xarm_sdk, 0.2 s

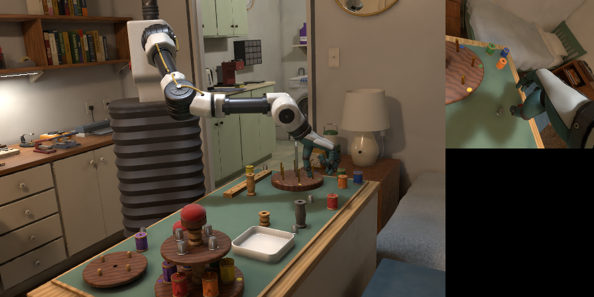R 455 -561 103, 1 1 -100, 100 5 1, 44, tips 15 17 125, 24 76 126, 6 76 125, -10 40 66, -21 39 59. Base. Camera 17 -1673 479, 13 96 -24, 99 -15 -7
arm.set_servo_cartesian([455.0, -560.6, 102.5, 179.3, -0.3, 92.8])
arm.set_gripper_position(387)
arm.move_thumb(15.0, 17.2, 124.5)
arm.move_index(23.7, 75.7, 125.6)
arm.move_middle(5.9, 76.2, 125.4)
arm.move_ring(-10.2, 40.3, 65.6)
arm.move_little(-21.2, 39.2, 59.3)
base.move(0.0, 0.0, 0.0)

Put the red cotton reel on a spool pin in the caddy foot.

arm.set_servo_cartesian([461.6, -599.7, 96.0, 179.8, 0.1, 83.7])
arm.set_gripper_position(339)
arm.move_thumb(15.0, 21.0, 124.5)
arm.move_index(23.7, 73.2, 125.6)
arm.move_middle(5.9, 73.5, 125.3)
base.move(0.0, 0.1, 0.0)
